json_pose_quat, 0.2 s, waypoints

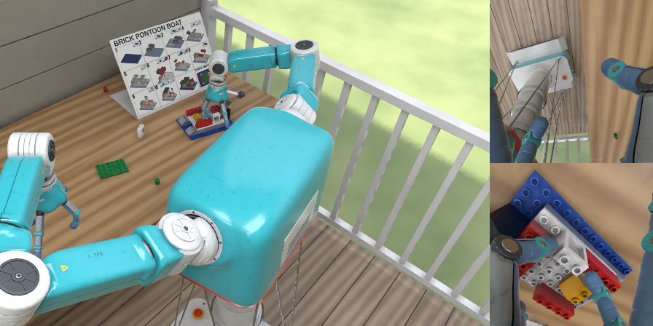R 405 -472 75, 0 -1 -100, 48 88 -1, 39, tips 0 -26 122, 86 0 117, 0 27 123, -82 0 119. L 331 330 301, 1 0 -100, 87 49 0, 73, tips 0 43 123, 94 0 111, 0 -43 123, -93 0 111. Base. Camera -287 727 1134, 30 -66 -68, -86 -50 10
{"right": {"position": [0.405, -0.472, 0.075], "rotation": [0.000, 0.245, 0.969, -0.004], "gripper": 0.039, "thumb": [0.000, -0.026, 0.122], "index": [0.086, 0.000, 0.117], "middle": [0.000, 0.027, 0.123], "ring": [-0.082, 0.000, 0.119]}, "left": {"position": [0.331, 0.330, 0.301], "rotation": [0.003, 0.505, 0.863, 0.001], "gripper": 0.073, "thumb": [0.000, 0.043, 0.123], "index": [0.094, 0.000, 0.111], "middle": [0.000, -0.043, 0.123], "ring": [-0.093, 0.000, 0.111]}, "base": [0.000, 0.000, 0.000]}

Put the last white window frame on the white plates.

{"right": {"position": [0.420, -0.457, 0.098], "rotation": [0.009, 0.220, 0.975, -0.007], "gripper": 0.045, "thumb": [0.000, -0.028, 0.123], "index": [0.094, 0.000, 0.111], "middle": [0.000, 0.030, 0.123], "ring": [-0.094, 0.000, 0.110]}, "left": {"position": [0.331, 0.331, 0.301], "index": [0.097, 0.000, 0.108], "ring": [-0.096, 0.000, 0.108]}}
